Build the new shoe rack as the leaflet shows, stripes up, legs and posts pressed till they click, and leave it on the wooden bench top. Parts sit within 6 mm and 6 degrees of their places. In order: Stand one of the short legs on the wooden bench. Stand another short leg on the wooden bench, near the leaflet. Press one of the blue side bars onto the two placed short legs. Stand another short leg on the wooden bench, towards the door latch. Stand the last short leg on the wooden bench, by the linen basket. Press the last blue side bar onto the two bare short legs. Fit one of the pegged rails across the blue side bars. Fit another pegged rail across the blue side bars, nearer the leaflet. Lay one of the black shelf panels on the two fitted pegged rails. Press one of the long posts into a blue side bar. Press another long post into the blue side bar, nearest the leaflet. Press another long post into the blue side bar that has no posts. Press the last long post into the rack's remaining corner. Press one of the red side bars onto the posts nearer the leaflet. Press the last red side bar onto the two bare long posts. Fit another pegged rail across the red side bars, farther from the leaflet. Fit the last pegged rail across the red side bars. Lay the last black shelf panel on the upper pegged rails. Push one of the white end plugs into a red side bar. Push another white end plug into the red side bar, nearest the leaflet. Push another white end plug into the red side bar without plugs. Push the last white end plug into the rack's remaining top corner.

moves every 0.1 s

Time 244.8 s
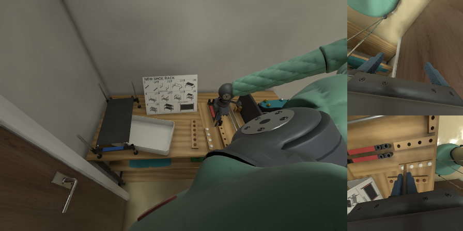C550 R567669384500600500513500401011e656532345 L425742205474587542410495456110e447622080 E462550

R449494485500495500500
R450495485500494500500
R449495484500494501500
R449494484500494501500
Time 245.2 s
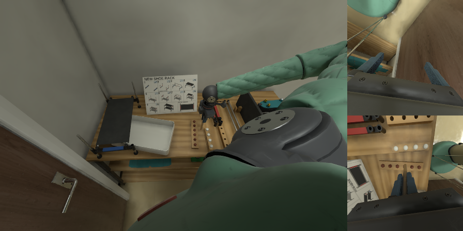C550 R545667377500600500521500402011e651547354 L425742205475587542410495456110e447622080 E462550

R450495485500495500500
R449495485500495500500
R448494485500494500500
R449494484500494500500e470541525
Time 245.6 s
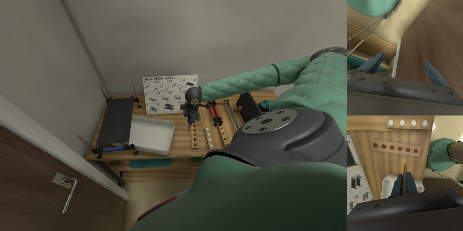C550 R523665371500600500530500404011e642565365 L425742205475587542410495456110e447622080 E462550

R450495484500494500500e466540525
R449494484500494500500e462540525
R451495484500495500500
R450494484500495500500
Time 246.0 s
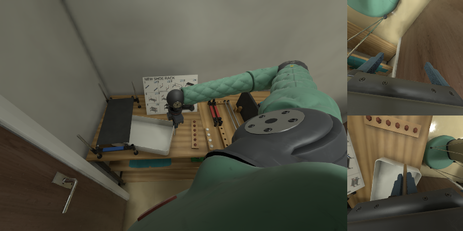C550 R501663365500600500538500407011e625583376 L425743205475587542410495456110e447622080 E462550

R450494485500494500500
R449494485500494501500
R449495484500494501500
R451495484501495500500
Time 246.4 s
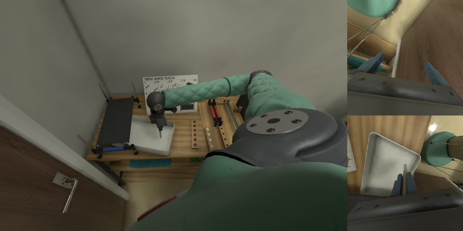C550 R479661358500600500546500411011e604599384 L425743205475587542410495456110e448622080 E462550

R450494484501495500500e443524515
R449494484500494500500
R451494484500494500500
R451495484500494501500
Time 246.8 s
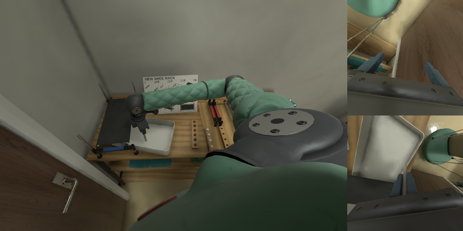C550 R456659352500600500553500415011e579609389 L426743205475587542410495456110e449622080 E462550

R454495486500495501500
R458495487500496500500
R468495490500496500500
R480497493
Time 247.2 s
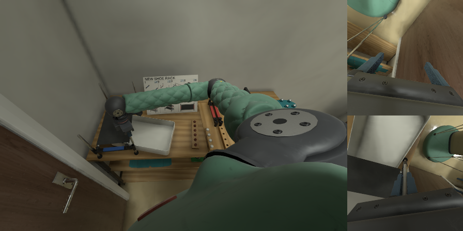C550 R440658347500600500559500419011e559615390 L426743205475587542410495456110e449622080 E462550

R492498496
hold
hold
hold
